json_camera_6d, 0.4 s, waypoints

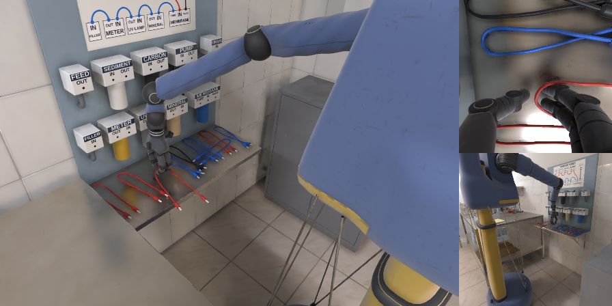R -316 62 1369, -10 78 62, 73 48 -49, 19, tips 0 -21 177, 15 20 178, -15 21 178. Base. Camera 1644, 4 -82 -57
{"arm": {"position": [-0.316, 0.062, 1.369], "rotation": [0.676, -0.399, 0.619, 0.729, 0.479, -0.488], "gripper": 0.019, "thumb": [0.000, -0.021, 0.177], "index": [0.015, 0.020, 0.178], "middle": [-0.015, 0.021, 0.178]}, "base": [0.000, 0.000, 0.000]}

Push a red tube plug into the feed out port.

{"arm": {"position": [-0.322, 0.061, 1.374], "rotation": [0.677, -0.399, 0.618, 0.728, 0.486, -0.484], "gripper": 0.066, "thumb": [0.000, -0.045, 0.177], "index": [0.015, 0.051, 0.177], "middle": [-0.015, 0.050, 0.178]}, "base": [0.000, 0.000, 0.000]}
